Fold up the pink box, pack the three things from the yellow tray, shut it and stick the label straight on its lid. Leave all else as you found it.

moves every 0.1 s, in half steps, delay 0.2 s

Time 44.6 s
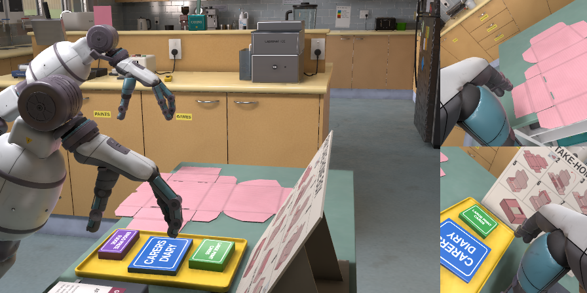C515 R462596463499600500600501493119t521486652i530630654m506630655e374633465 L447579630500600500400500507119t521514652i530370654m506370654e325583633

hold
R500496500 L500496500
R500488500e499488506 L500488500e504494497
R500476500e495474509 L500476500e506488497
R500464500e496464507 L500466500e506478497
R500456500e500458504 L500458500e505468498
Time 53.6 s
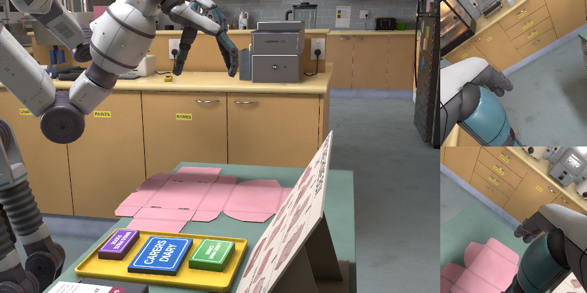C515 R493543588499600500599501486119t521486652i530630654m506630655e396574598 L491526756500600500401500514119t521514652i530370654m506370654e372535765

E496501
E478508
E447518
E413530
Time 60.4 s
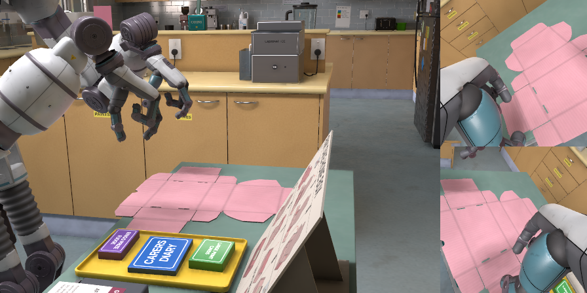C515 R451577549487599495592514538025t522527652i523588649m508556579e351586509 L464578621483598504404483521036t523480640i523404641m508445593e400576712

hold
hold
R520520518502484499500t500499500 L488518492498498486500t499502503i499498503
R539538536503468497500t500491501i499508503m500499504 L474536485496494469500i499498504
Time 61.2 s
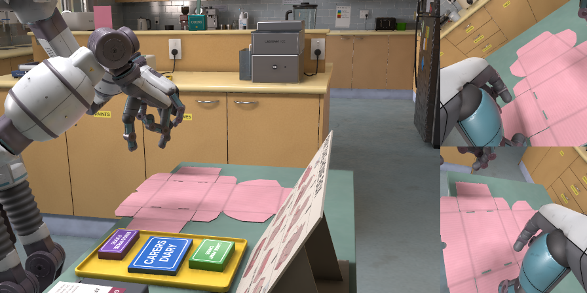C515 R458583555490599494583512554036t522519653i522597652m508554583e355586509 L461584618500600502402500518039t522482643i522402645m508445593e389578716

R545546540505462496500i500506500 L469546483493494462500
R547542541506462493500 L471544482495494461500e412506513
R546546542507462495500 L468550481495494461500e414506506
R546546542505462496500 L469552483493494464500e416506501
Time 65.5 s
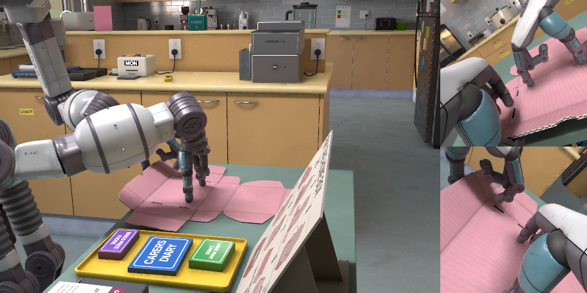C515 R484621578500600499526501597069t520498653i519621654m508554592e378583518 L466617608530595499405530502023t520475641i525418642m508446589e365586709

Rt502503500i504496501 L551498487500482520500t501505491i499486495m500500503
Ri504495501 L552502489501484513500t506510491i499484496
Rt503503501i503494502 L548508491500488506500t507505493m500499503
Rt504502501 L536510492t507504495
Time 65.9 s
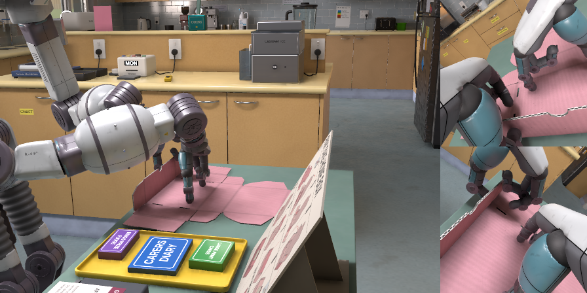C515 R484622578501600499526501597070t519498653i521622654m508554592e378583518 L473616606515599500401515493023t520474638i525416638m508446590e375589698

Ri502495501 L519506494t507501496
Rt505502501i502495501 Lt506498496m500501501
Rt506502501i502495501 Lt505498496
Ri502495501 Lt504499497
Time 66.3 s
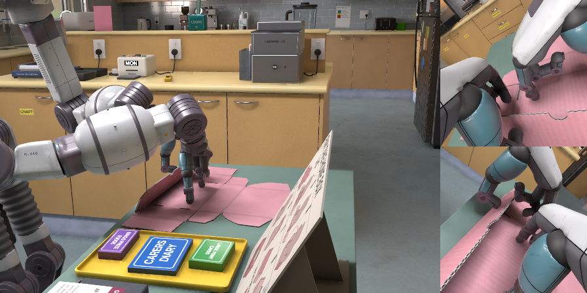C515 R484622578501600499525500597068t519498653i522619655m508554592e378583518 L480617605511599501401511489032t525479631i525409635m508445593e380590693

Lt503500498
Rt507502501i502494501 Lt502501499
Lt501501500
R495522498i501494501
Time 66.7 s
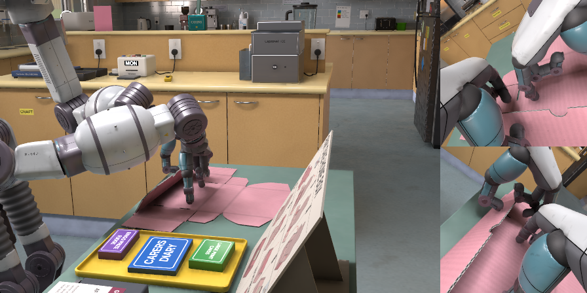C515 R484622578501600499525500597069t519498653i522619654m508554592e378583518 L480617605512599501401512488027t529475630i525409635m508446593e380590692

R495530498t507502500 Lt501501500
R494532496 L508502503502504499500t501501500
Rt508503500 L518498506502512499500t501501501
L526496506500516500500e527484532
R497532497 L528496505500516500500t500500501
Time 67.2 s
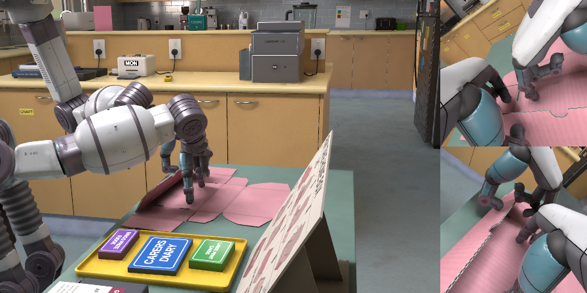C515 R484622578501600500525500597069t520497653i522618655m508554592e378583518 L480617605512599501401512489028t529476630i525409635m508446593e380590693

Rt509504501 L529502503500512500500t500499501
L524510496t499498501
Rt509504502 L520510496t497498501
Rt509505502 L514506498t496498501
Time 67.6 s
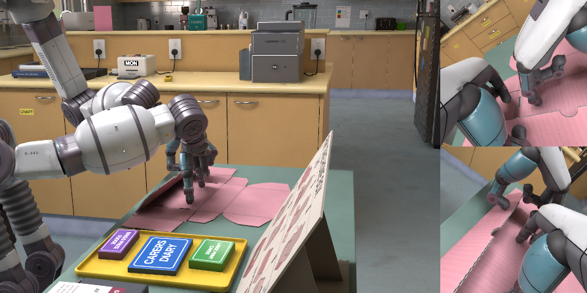C515 R485622578501600500524500597069t520497652i522618654m508554592e378583518 L484616606512599500401512500030t531477631i525409635m508446593e385587698

Ri500494502 Lt496498501
Lt496498500
L510504502t496498500
Rt509503501i501497501 L498498510t496498500
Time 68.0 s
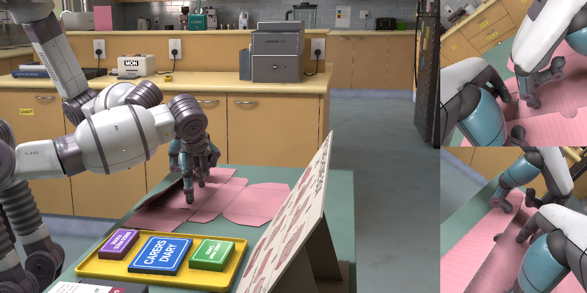C515 R484622578501600499524500597069t520497653i522618655m508554592e378583518 L486617605512599499401512502029t528476633i525409635m508446593e386587698

Rt503508501i500494501m500500499 L481484517
Rt502515501i501487501m500500496 L485458515500500500500t498499500
Rt501523501i501479501 L506432508501502502500
Rm500500496 L548440495503504507500e567484483
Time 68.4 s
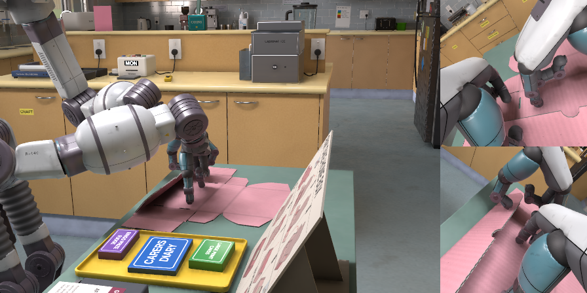C515 R485622578501600500524500597068t521498653i522618655m508554592e378583518 L484615606512599499401512501027t524475633i525409635m508446593e384587699

Rt503521502i502481502m500500496 L589472484504506516500t500501500e594478465
Rt503513501i502487501m500500496 L613498481504508520500e601474456
Rt502507501i501493501m500500496 L618510481502510521500t501501500
Rt501503500i500496500m500500496 L615514480501510519500
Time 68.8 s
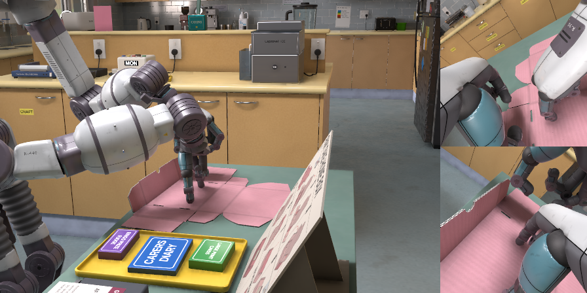C515 R484622578501600500525500597062t519502653i521614655m508554588e378583518 L488604606509600500400509504027t523474633i525409635m508446593e396584696

Rt501500500i500499500m500500496 L616514482501510517500
Rt501499500i500501500m500501497 L615512480501510517500
Rt502498500i501502500m500501500 L616514482503510518500
Rt501497500i500503500m500500503 L615518480502510516500
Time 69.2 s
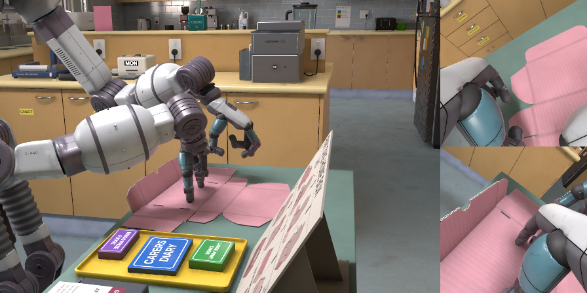C515 R484622578501600500525500597060t520504654i521613655m508554582e378583518 L515606602492600502401491512028t524475633i525409635m508446593e416577685

Rm500500505 L615520480502508516500
Rt501496500m500499505 L600532484502506514500
Ri500504500m500500504 L577544487499506509500
Rm500500503 L545560494500504504500
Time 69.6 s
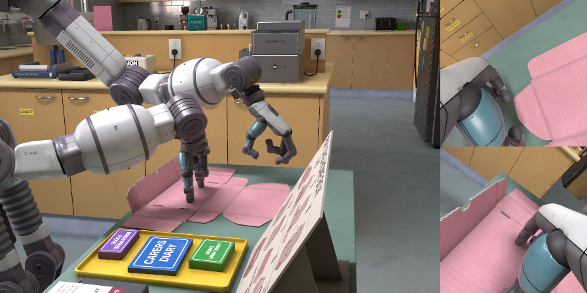C515 R484622578501600500525500597060t520504654i521613655m508555584e378583518 L538609598477597505405477519028t524475633i525409635m508446593e435564670

Rt501495500i500504499m500500503 L521564498
L506554500
Rm500500502 L503538501
L503524501
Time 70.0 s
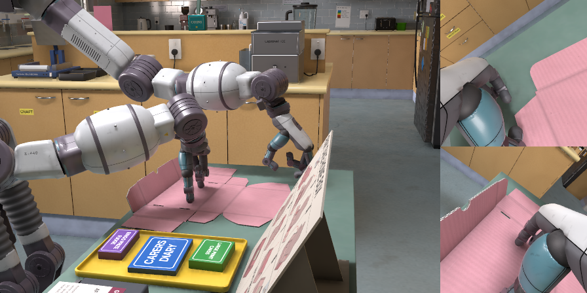C515 R484622578501600500525500597060t520504654i521613656m508554588e378583518 L548617596471596506407471522028t524475633i525409635m508446593e443557660

Rm500500501 L502524499
L502520499
Rm500500501
Li499498502
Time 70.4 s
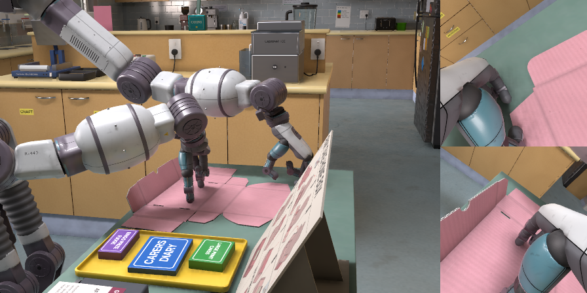C515 R484622578501600499525500597060t520503654i521613655m508554590e378583518 L548624597473596506406472521027t524475633i525410634m508446593e442558660

Li499497502
L502512499e504498505
R500530496e490512506 L504506498i499496502e508502508
Re491522504 Le508516510
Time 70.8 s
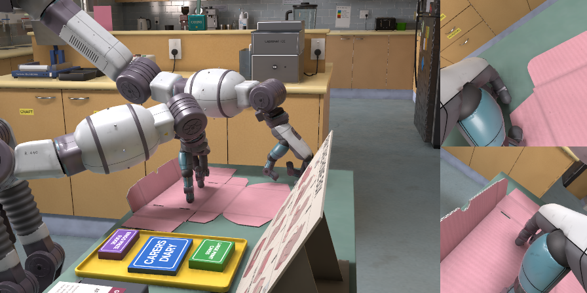C515 R484622578501600499525500597060t520504654i521613655m508554591e378583518 L548624597474596505406473521027t524475633i525410634m508446593e441559660

Re493530499 Li499496502e507532512
R498532494e496534495 L502510499e510540513
R498534494e494534496 L502512499i499495502e509538511
R498538494e492526497 L500516500i499495503e507526506
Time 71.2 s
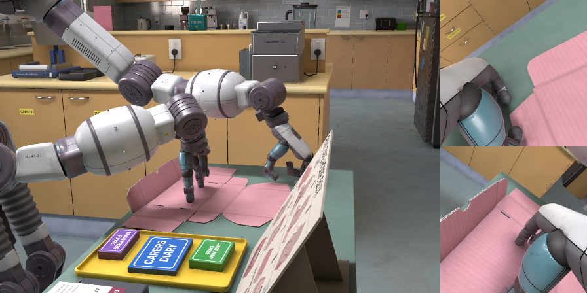C515 R484622578500600499525501597060t520504654i521613655m508554591e378586518 L548624597474596505406473521027t524475633i525410634m508446593e443562662

R500536496e489514500 L502514499
R500536496 Li499495503
hold
hold
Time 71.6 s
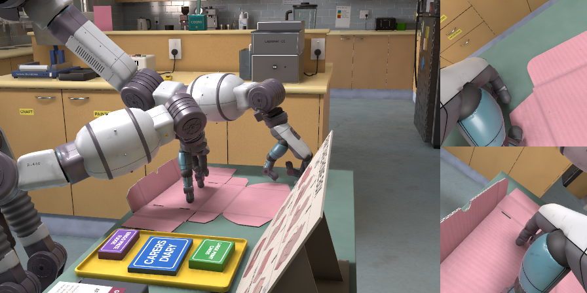C515 R484622578501600499525501597060t519504654i520613655m508554591e379590517 L548624597475597505406474521028t524475633i525409634m508446593e443568664

L497514499
L491512499i499494502
L488510498i499495502
L488510498
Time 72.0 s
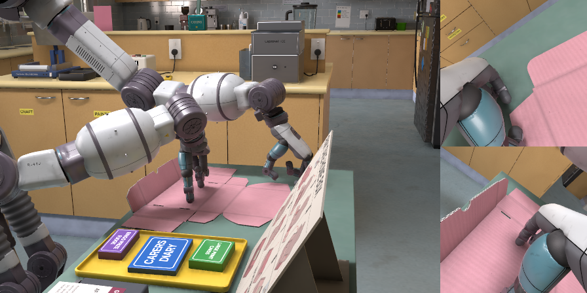C515 R484622578501600499525501597060t519504654i521613655m508554591e379590517 L548624596474597505406474521028t524475633i524409635m508446593e443568664

L488508498i500500501
L487508499
L488506498i500502500
L490504498i500502500
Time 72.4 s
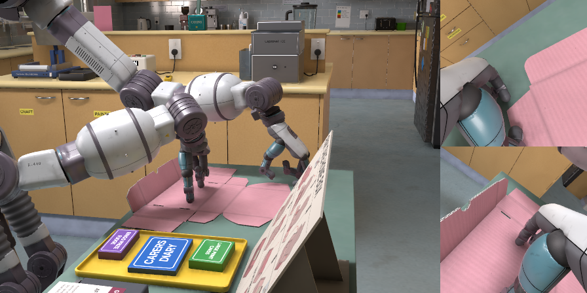C515 R484622578501600499525501597060t520504654i521613655m508554591e380590517 L545623596474596505406474521030t524475633i524404637m508446593e442569666

L496502500i501503499
L500502500
Li501503498
Li500504498
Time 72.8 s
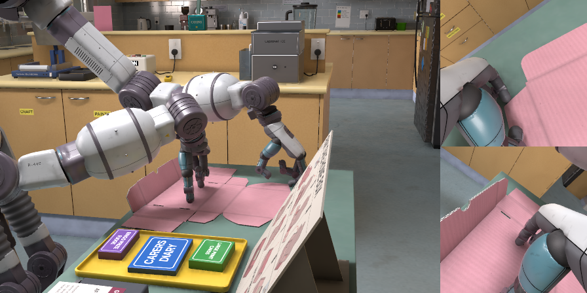C515 R484622578501600499525501597060t520504654i521613655m508554591e380590517 L543623596474596506406473521030t525475633i524405637m508446593e441570666

L499506498
Li500504498
Li501505498
L500502500495500504500
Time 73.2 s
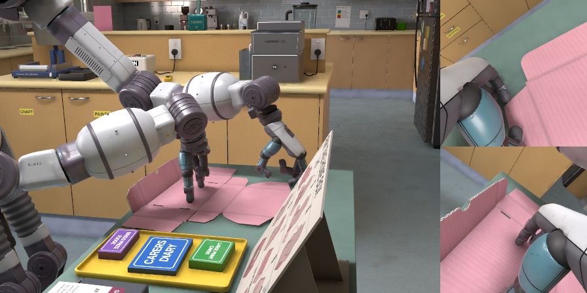C515 R484622578501600499525501597060t520504654i521613655m508554591e380590517 L543622596473596506406473521029t524475633i524406636m508446593e441570666

L498498501490498506500i501506499
L499498503480494510500
L500504504475492513500i501507499
L500506504470490512500
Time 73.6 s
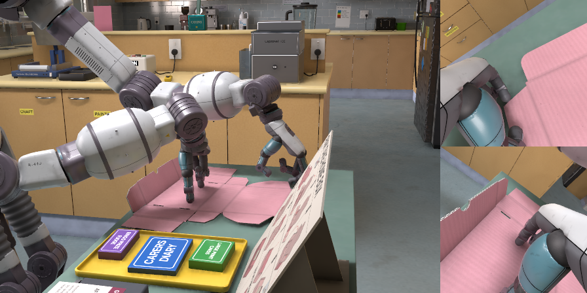C515 R484622578501600499525501597060t520504654i521613655m508554591e380590517 L543621596471596502407472521029t524475633i524406635m508446593e441570667

L500506504470488512500i501504499
L503502501477480512500i500498501e494506516
L501502497486472512500i500496501e498500520
L500502496494466511500i499497501
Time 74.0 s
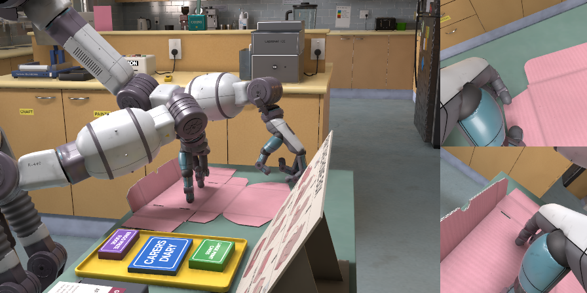C515 R484622578501600499525501597060t520504654i521613655m508554591e380590517 L542621596464591481408468521026t524475633i525412634m508446593e438573668

L500500496498462510500e491508499
L499498492499462509500e498502510
L500496494500466506500e501498513
L500492496499476509500
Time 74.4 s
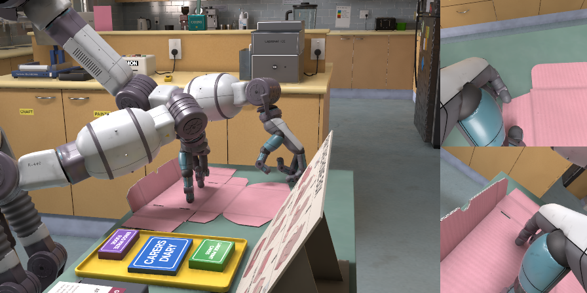C515 R484622578501600499525501597060t520504654i521613655m508554591e380590517 L542620595463587467407463504028t524475633i525409635m508446593e437573670

L500482496499486513500
L502476499499494513500
L501470502498500512500
L495462504501504508500
